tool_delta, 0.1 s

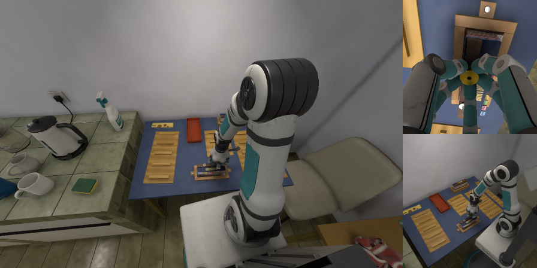R 99 759 409, 0 100 1, -67 1 -74, 19, tips 0 -18 146, 17 -6 146, 10 13 146, -10 15 147, -17 -5 147. Base. Camera 844, 0 77 64, 100 0 0

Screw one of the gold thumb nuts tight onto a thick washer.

R500500500500500553485t500507497i493503496m493493495r505491495l509502495
